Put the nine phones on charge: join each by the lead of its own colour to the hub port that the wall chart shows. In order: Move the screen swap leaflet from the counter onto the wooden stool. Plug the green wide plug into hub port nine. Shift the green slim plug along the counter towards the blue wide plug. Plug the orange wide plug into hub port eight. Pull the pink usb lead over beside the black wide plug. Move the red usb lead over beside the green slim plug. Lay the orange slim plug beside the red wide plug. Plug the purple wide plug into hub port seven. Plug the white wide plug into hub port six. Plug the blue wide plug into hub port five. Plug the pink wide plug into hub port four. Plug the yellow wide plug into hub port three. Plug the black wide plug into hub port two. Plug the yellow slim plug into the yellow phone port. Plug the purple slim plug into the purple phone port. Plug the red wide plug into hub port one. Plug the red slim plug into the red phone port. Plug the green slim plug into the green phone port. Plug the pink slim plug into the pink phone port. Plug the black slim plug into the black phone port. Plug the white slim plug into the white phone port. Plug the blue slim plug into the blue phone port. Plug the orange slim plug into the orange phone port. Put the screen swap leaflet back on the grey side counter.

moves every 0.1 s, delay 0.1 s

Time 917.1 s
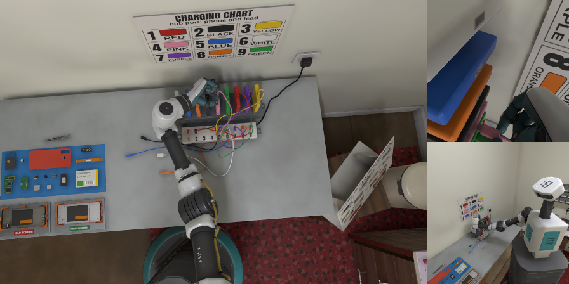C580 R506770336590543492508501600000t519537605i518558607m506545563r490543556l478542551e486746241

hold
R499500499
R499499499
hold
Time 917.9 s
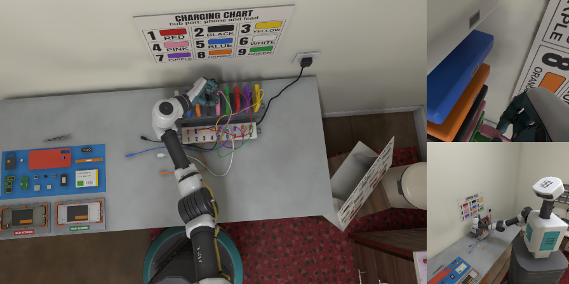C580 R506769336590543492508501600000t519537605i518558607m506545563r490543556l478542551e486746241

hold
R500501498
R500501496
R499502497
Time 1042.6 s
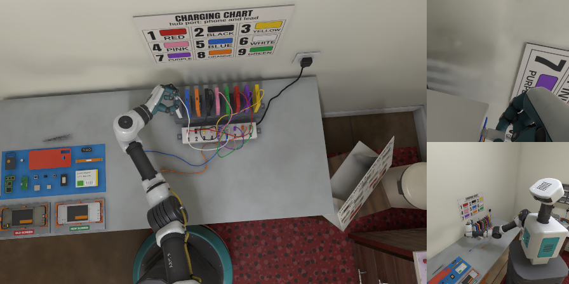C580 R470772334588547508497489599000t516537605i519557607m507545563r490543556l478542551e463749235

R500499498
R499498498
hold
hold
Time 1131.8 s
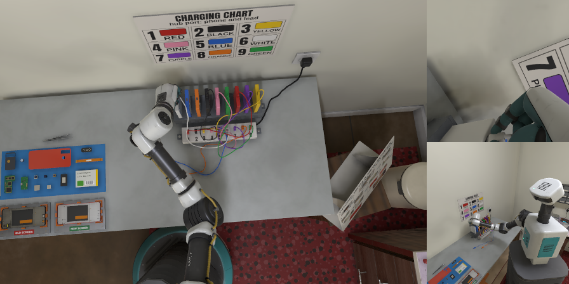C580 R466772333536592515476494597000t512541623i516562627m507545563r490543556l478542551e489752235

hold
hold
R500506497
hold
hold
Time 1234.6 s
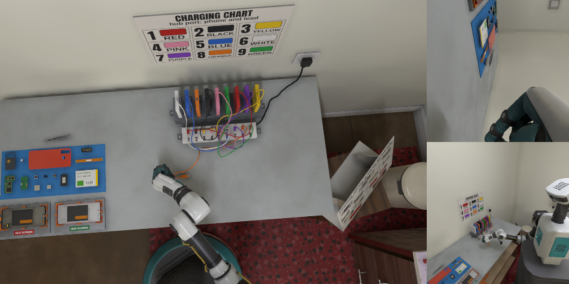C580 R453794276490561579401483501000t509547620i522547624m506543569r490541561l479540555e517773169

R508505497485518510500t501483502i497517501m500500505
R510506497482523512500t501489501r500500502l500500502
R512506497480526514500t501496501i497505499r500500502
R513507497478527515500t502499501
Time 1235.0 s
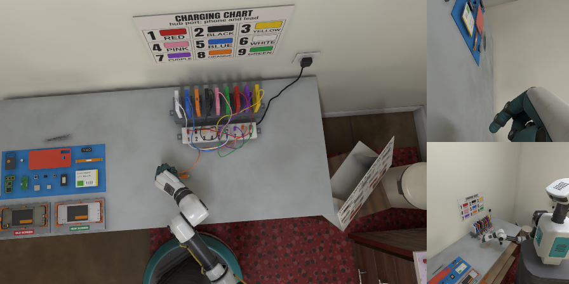C580 R457796275499575566408473529012t511528623i519566627m506543574r490541563l478539558e515773167

R513507497478527515500i498500500r500500502l501500501
R513507498478527515500i498499500
R514508498478527515500t501501500
R514508497478527514500t501501500
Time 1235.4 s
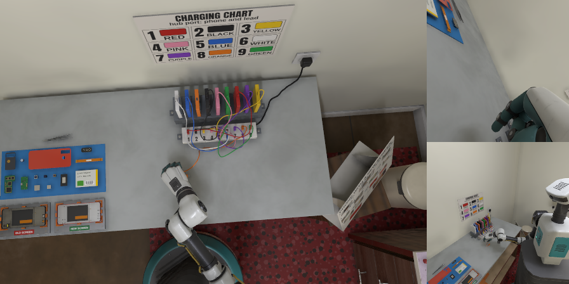C580 R463800273500593536439472574013t513527624i516567626m506543574r490541566l479539560e514773169

R514508497479526514500
R513507498480525514500
R513507498482522512500i499500499
R510505498486517509500t501500500
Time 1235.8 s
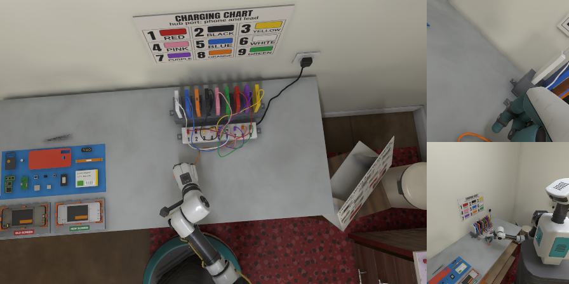C580 R469803271489599511471486595012t514527624i516566626m506543574r490541566l479539560e517772172

R506504498490512507500i499500500
R503503499494507504500
hold
Ri500499499
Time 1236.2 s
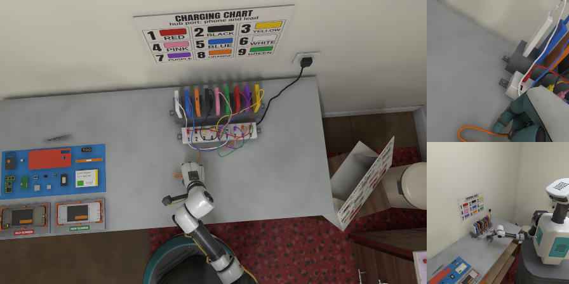C580 R472805270479598498491500600012t515528624i515566626m506543574r490541566l479539560e520771175

R499500499500500500500
hold
hold
hold
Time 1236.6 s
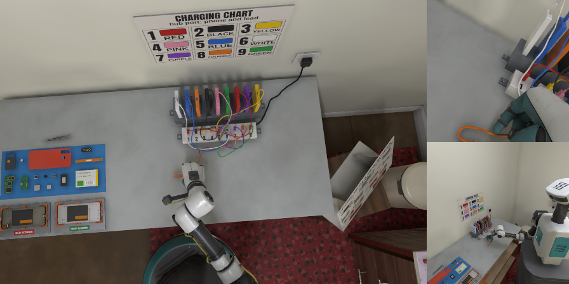C580 R472805270479598498491500600012t515528624i515565625m506543574r490541566l479539560e520771175

hold
R499501500501490497500
R498501500501480495500t500504499i500496499m500500499r500500498l500500498
R497501501502472493500t500501500i499500500m500500501r500499500l499500500
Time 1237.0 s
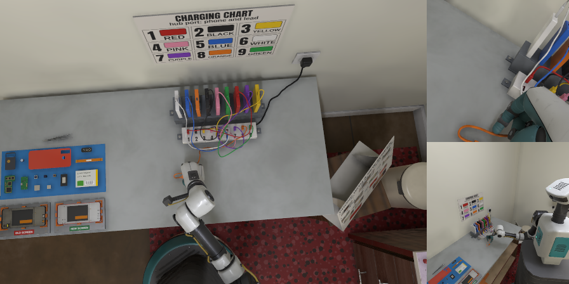C580 R472805270482598497482500598012t515528624i515565625m506543574r490541566l479539560e521770176

R496501500503468493500t500502500i500498500m500500499r500499500l500500499
R496501499505463492500t501503500i501497500m500500497r500500498l500501498
R497501499506460492500t501500500i500499500m500501500r499500500l501500500
R497501499508457493500t500504499i500497499m500500499r500501499l500500499
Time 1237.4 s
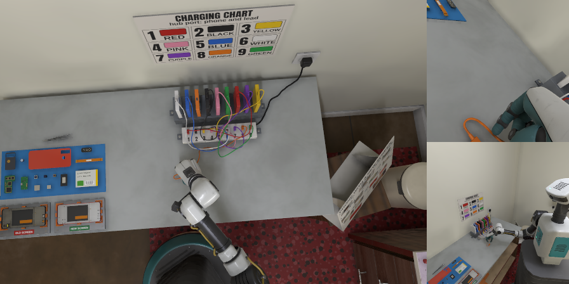C580 R471805270495600496438500578007t515531624i516562625m506543572r490540564l479540558e525767182

R497502498509455494500t500498501i499503501m500500502r500500502l500500502
R498502497511452495500
R499502497512451497500m500500502
R499502497512452500500t500499500
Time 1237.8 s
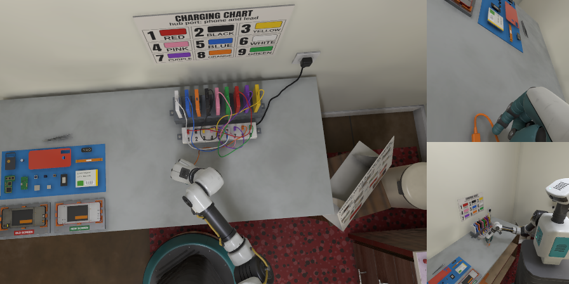C580 R470806270502599510403500522009t515529624i515564626m506543573r490540566l478539559e528763190

R500502497511452501500
R501502498511452503500
R501502499511453505500
R501502499509456506500
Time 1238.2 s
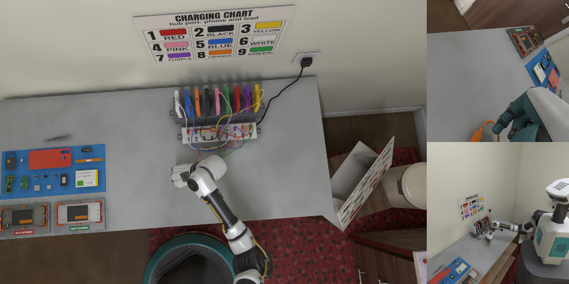C580 R470806270488596524411500455010t515529624i515565626m506543574r490540566l478539560e527759198

R501502499508458507500
R501502500506460508500
R501502501505464507500
R501502502503469506500
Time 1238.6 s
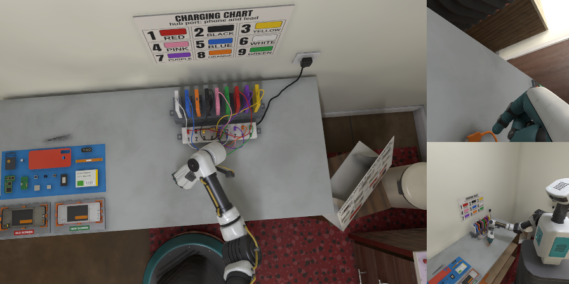C580 R470807269464591519452499412010t515529624i515565626m506543574r490540566l478539560e518756207

R500503501502474505500
R499507500501485503500
R500512499
R500513499500499500500
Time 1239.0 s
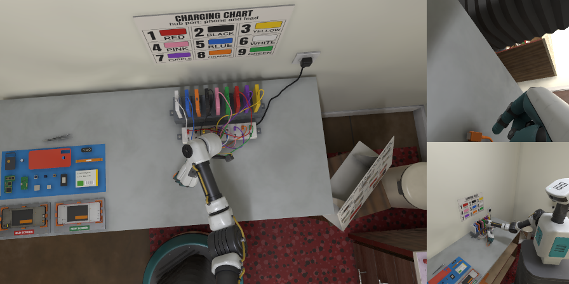C580 R470809270454588509480499402010t515529624i515565626m506543574r490540566l478539560e508751214

R500512499
R499510499
R500508500
R499505500
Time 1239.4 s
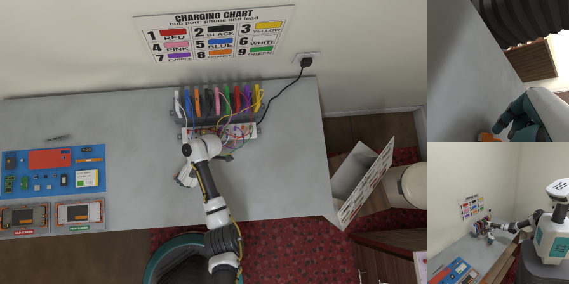C580 R470813269454588509480499402010t515529624i515565626m506543574r490540566l478539560e505750215

R499504499t500505500i501494500
hold
Ri501493500
R500502500t500504500i501492499
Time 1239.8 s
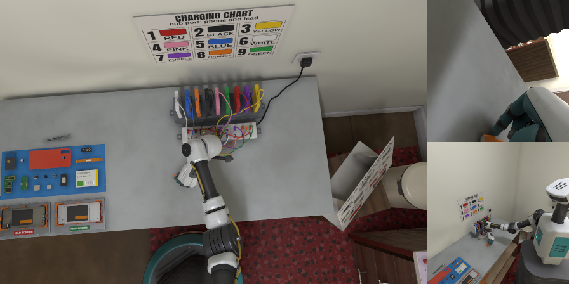C580 R470814269454588509480499402005t515533624i516562626m506544574r490540566l478539560e504750215

Rt500501500i501495499
Rt500506498i501490497m500500498r500500498l501500498
Rt500507498m500500497r500500497
Rm500500497l501500497
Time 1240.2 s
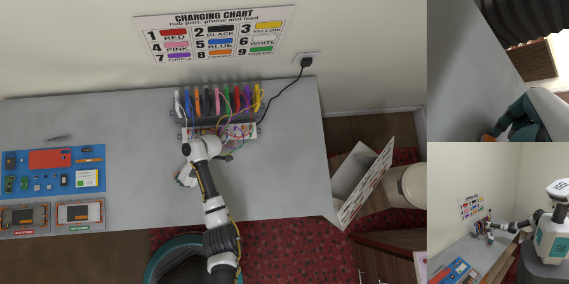C580 R470814270454588508480499402002t515534624i516559626m506544573r490540564l479540558e504750216

Rm500500497r500500497
Rm500500497r500500497l500500498
Rm500500497r500500497l500500498
hold
Rm500500497r500501498l500501498
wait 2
R500501499501500500500
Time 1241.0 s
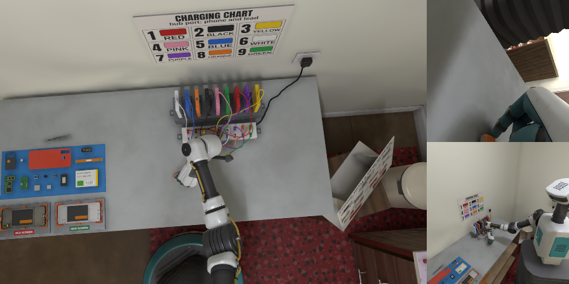C580 R470814270454588509480499402002t514535624i516559626m506544567r490541559l479541554e504750216

R500500499501502499500
R498500496501510497500
R495500492500518496500
R493501487498524495500t501504499r499501500
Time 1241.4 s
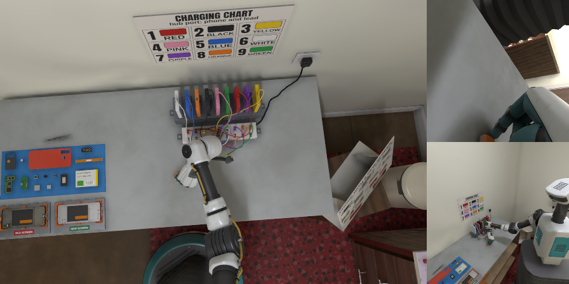C580 R469814270456589512475501403000t514536624i516556625m506544566r490541559l479541554e507752213

R491501487497528495500
R490501488496531495500
R489502488495534495500
R488502489494536495500
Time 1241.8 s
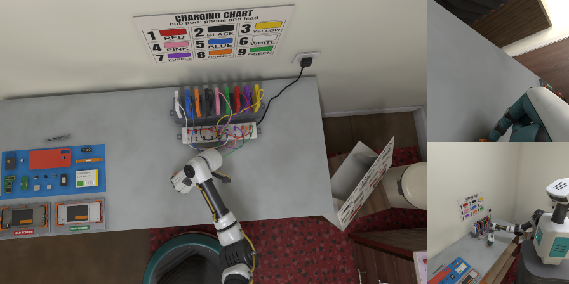C580 R467814266470592524440501420000t513538623i517552624m506544566r490541559l479541554e517760202

R487502490493537495500
R487502492492539496500i500499500
R486502494491541497500
R486502496491542498500
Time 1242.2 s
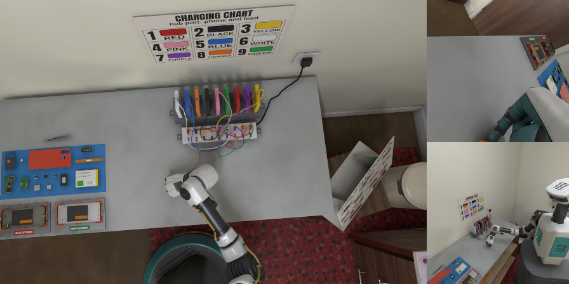C580 R463814262491596525408501461000t513537623i517551624m506544566r490542559l478541554e521765191

R487502497490542500500
R487502499490542501500
R487503501491542502500
R487503503492543503500
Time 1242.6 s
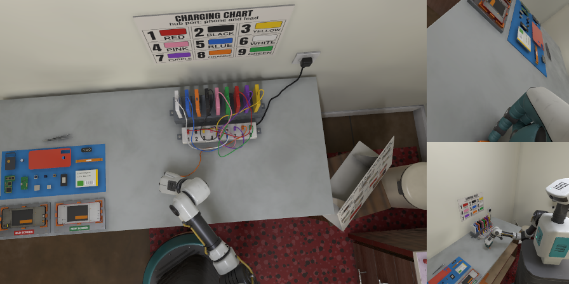C580 R458813261503599513402501520000t513537623i517551624m506544566r490542559l478541554e515770182

R488503504492542504500
R488503506493540505500
R489503507494539506500
R489503508495537507500
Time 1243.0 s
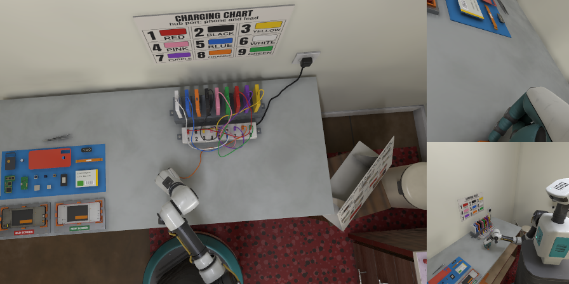C580 R454813263501600500430501571000t513537623i517551624m506544566r490542559l478541554e504773175

R490503507496535507500
R490503507498533506500
R490504508499531506500
R492504506499523505500t502502500
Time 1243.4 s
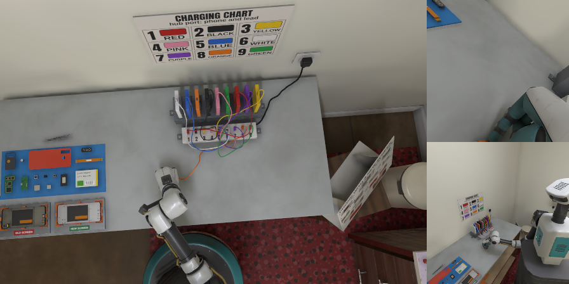C580 R450813266490599496473501596000t513538623i517551624m506544566r490542559l478541554e494773172

R496503503
R498503501500503500500
hold
R499504499
